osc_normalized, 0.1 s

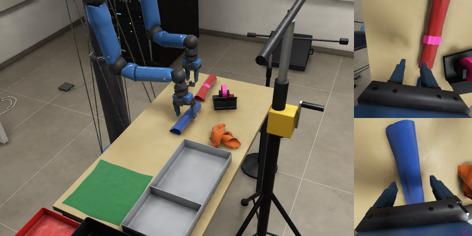R 477 -144 41, 14 0 -99, 99 0 14, 85. L 401 90 106, -1 0 -100, 100 0 -1, 40. Base. Camera 1190 -1476 1165, -40 69 -60, 89 46 -6

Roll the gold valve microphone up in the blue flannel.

[-0.008, -0.001, -0.004, 0.008, -0.103, -0.001, -0.82, 0.000, 0.000, 0.000, 0.000, 0.000, 0.000, 0.15, 0.000, 0.000, 0.000]
